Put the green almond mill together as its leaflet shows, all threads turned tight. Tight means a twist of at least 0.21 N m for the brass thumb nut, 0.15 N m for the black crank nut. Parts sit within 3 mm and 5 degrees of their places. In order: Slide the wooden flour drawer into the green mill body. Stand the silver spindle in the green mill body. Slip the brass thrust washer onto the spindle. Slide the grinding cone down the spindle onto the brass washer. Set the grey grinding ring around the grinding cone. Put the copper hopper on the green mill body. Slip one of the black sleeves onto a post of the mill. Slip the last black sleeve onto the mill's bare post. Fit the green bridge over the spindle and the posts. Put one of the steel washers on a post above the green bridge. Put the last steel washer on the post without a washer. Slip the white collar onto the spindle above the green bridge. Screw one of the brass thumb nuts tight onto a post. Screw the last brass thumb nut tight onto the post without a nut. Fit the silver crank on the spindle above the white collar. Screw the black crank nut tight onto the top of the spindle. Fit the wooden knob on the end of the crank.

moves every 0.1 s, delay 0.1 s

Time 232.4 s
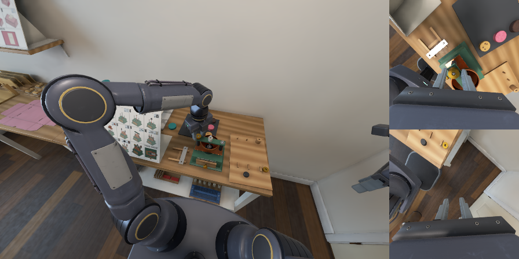C549 R616596276500600500591500542026e572537211 L505624344501600500577499563035e447537299

L499499500500450500500
L500499499500462500465
L499499499500478500500
hold
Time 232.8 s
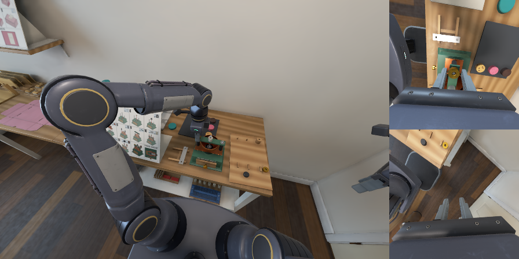C549 R616596276500600500591500542026e572537211 L505624344501600500517500599035e449535296

hold
hold
hold
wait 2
L499500500500514500500
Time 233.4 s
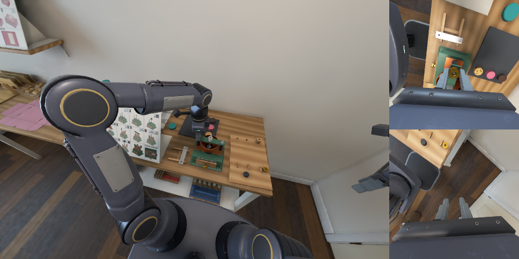C549 R616596276500600500591500542026e572537211 L505624344501600500510500600026e449535296

L499500500500530500500
L499500500501545500500
L499500500500554500500
L499500500500558500500
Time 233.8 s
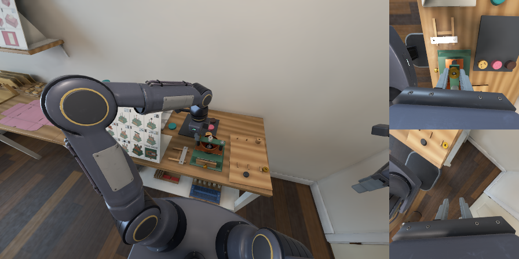C549 R616596276500600500591500542026e572537211 L505624344501600500546500589026e448536297

L499500500500558499500
L499500500500559499500e492505509
L499500500500560500500
L499500500501560500500
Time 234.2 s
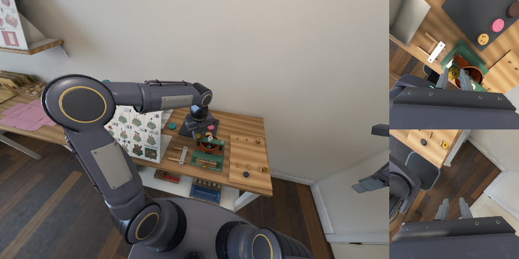C549 R616596276500600500591500542026e572537211 L505624344501600499597500526026e446537300

L500500500500560499500
L500500500500560499500
L500500500500560499500
L500500500501560499500
